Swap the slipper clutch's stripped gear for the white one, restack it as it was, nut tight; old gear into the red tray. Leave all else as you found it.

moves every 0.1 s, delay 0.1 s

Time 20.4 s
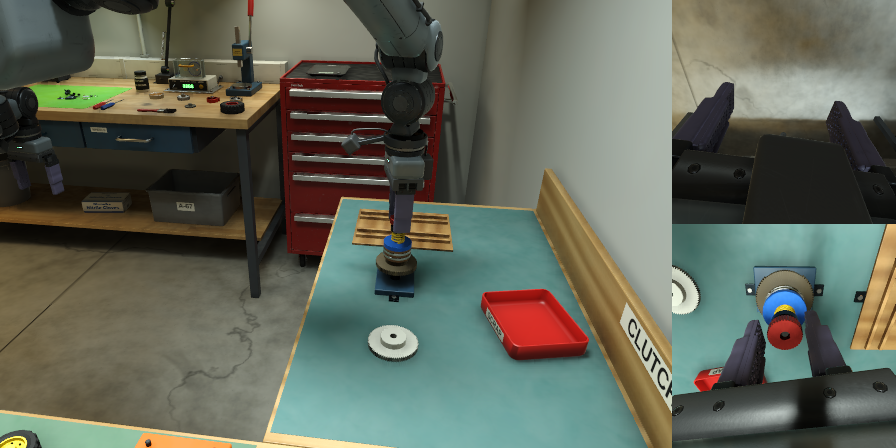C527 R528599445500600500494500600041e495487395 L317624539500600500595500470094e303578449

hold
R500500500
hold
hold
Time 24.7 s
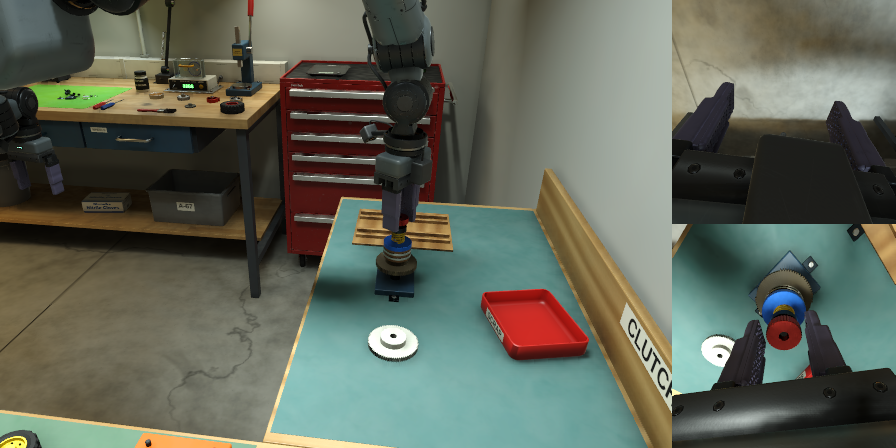C527 R528599445500600500570500572041e499467413 L317624539500600500595500470094e303578449

R500500500500551500500
R500500500500551500500e498508490
R500500500500550500500
R499500500500550500500
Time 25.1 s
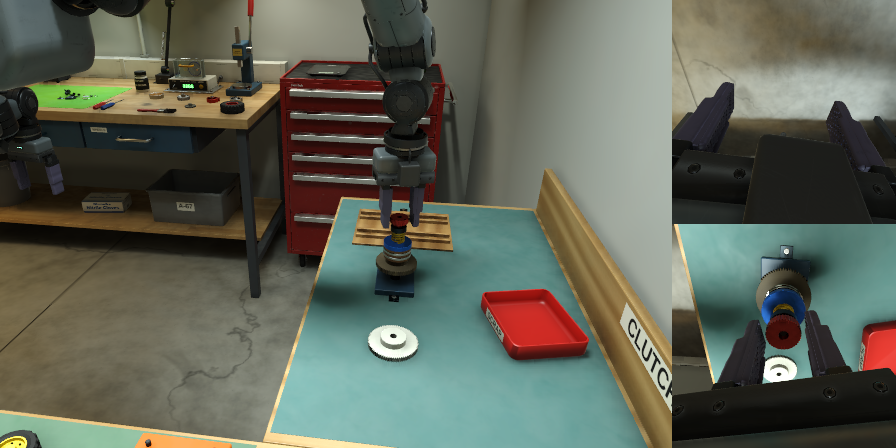C527 R528599445500600500600500502041e498470409 L317624539500600500595500470094e303578449

R500500500500551500500
R500500500500551500500
R500500500500551500500
R500500500500551500500e499508493
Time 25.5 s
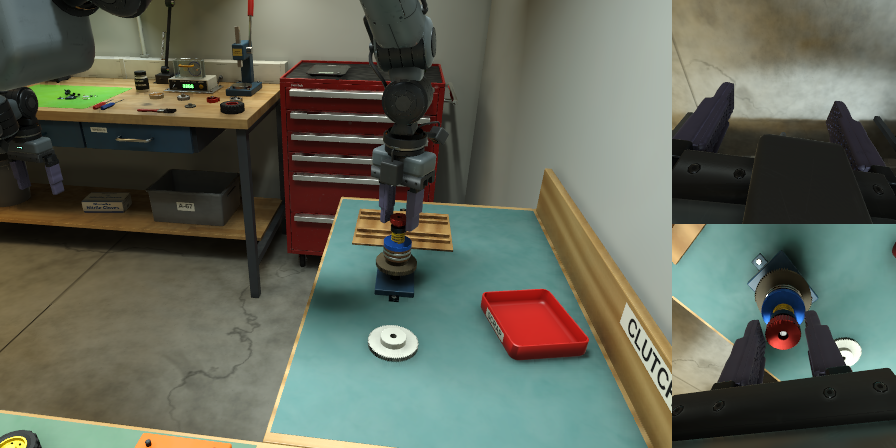C527 R528599445500600500565500424041e498473406 L317624539500600500595500470094e303578449

R500500500500551500500
R500500500500550500500
R500500500500550501500
R500500500500551501500
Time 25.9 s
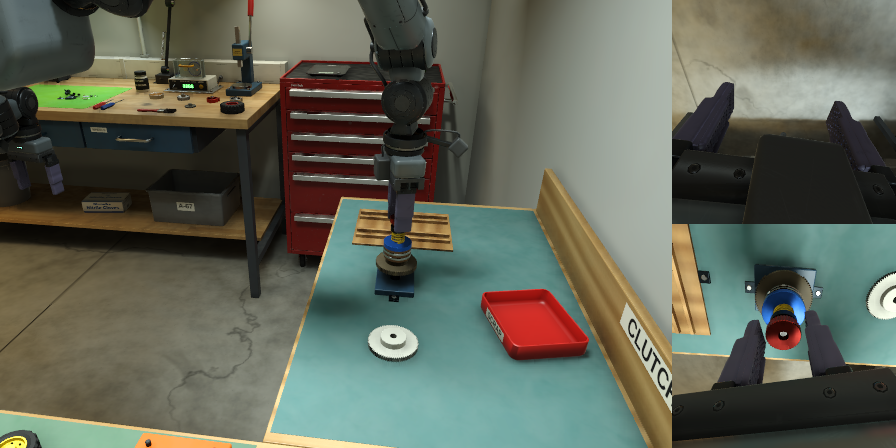C527 R528599445500600500503500400041e497475403 L317624539500600500595500470094e303578449

R500500500499551500500e499508494
R500500500499551500500
R500500501500551500500
R500500500500550500500
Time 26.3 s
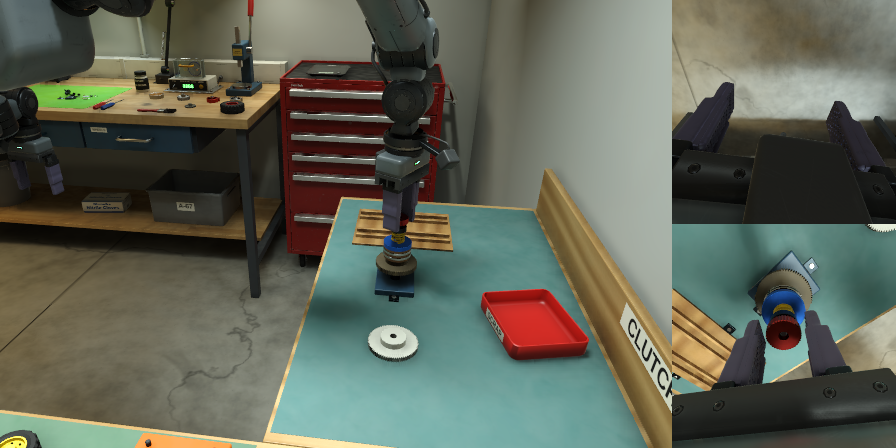C527 R528599445500600500431500428041e497478401 L317624539500600500595500470094e303578449

R500500500500550500500e498508493
R500500500500551500500
R500500500500551500500
R500500499499551500500
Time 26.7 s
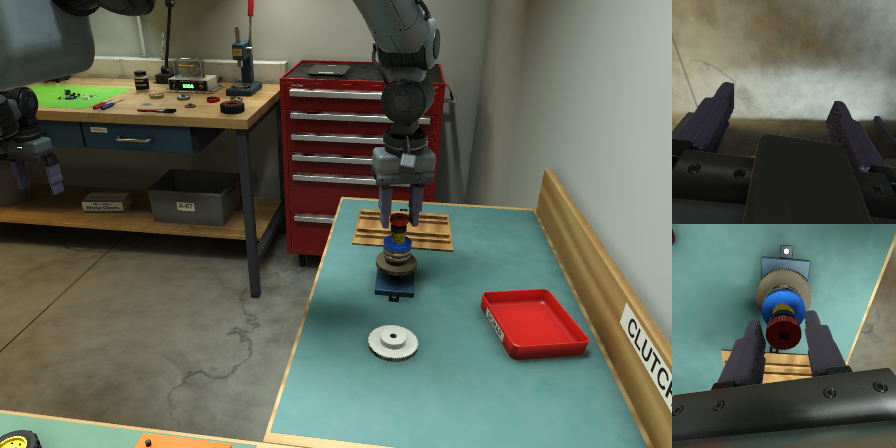C527 R528599445500600500400500498041e496481399 L317624539500600500595500470094e303578449

R501500500500551500500
R500500501500550500500
R500500499500550500500e498508495
R500500500500551500500
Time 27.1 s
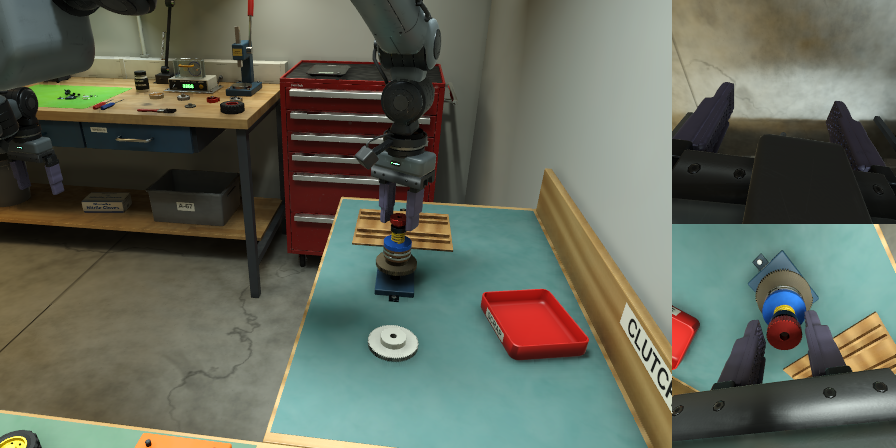C527 R528599445500600500427500569041e496483397 L317624539500600500595500470094e303578449

R500500500500551500500
R500500500500547500500
R500500500500529500500
R500500500500510500500
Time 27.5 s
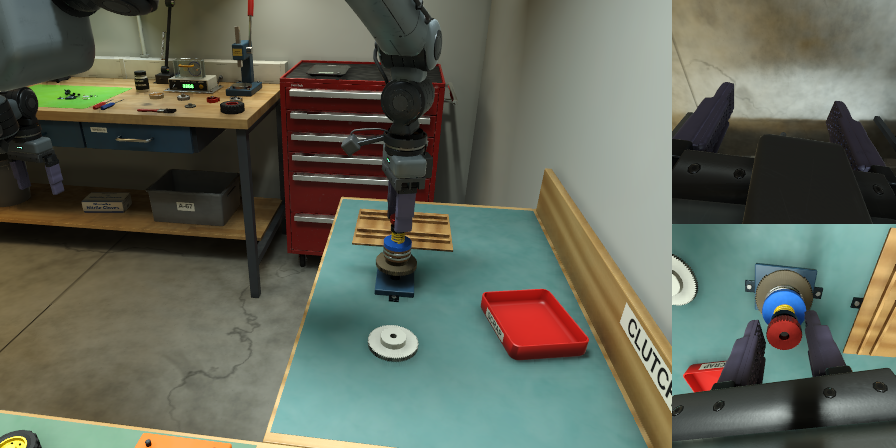C527 R528599445500600500493500600041e495486395 L317624539500600500595500470094e303578449

hold
R500500500500500500460
hold
hold
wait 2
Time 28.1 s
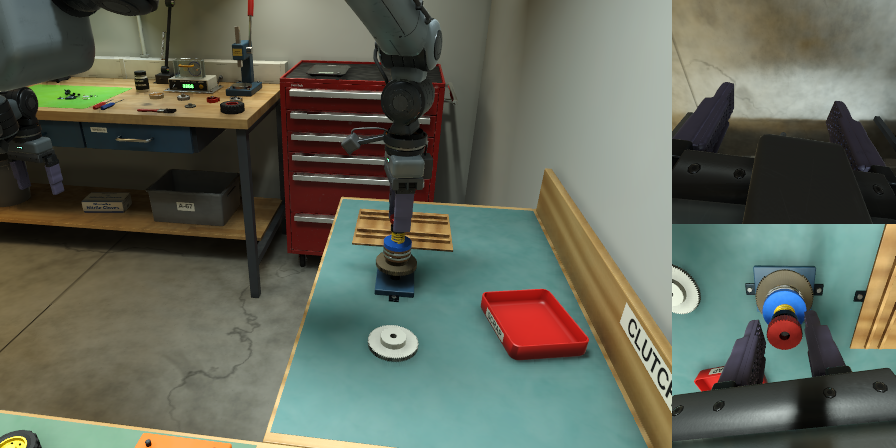C527 R528599445500600500494500600029e495486395 L317624539500600500595500470094e303578449

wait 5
R500500499
hold
hold
R500500498500478500500e500501500
R500500498500456500500
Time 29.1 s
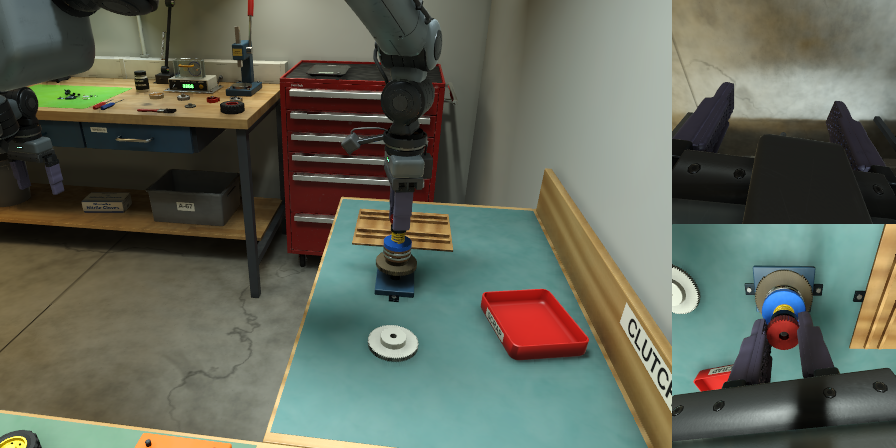C527 R528599445500600500490500599029e495486395 L317624539500600500595500470094e303578449

R500500498500449500500
R500500498500448500500
R500500499500449500500
R500500498500449500500e501496503
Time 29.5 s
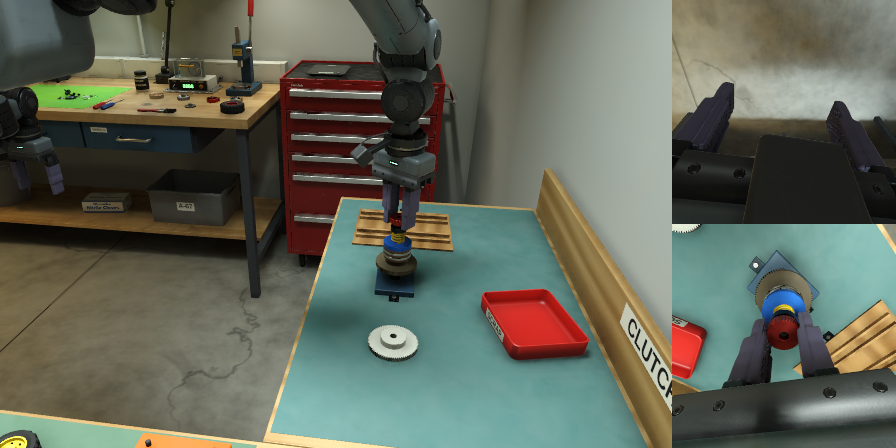C527 R528599445500600500423500564029e495484397 L317624539500600500595500470094e303578449

R500500498500448500500
R500500498500448500500
R500500498500449500500
R500500498500449500500
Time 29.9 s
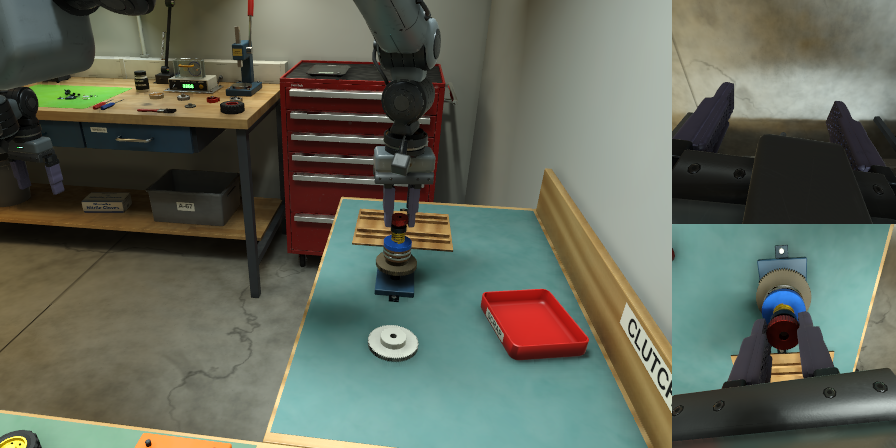C527 R528599445500600500400500491029e496481398 L317624539500600500595500470094e303578449

R500500498500448500500e501495504
R500500498500448500500
R500500498500449499500
R500500498500449499500
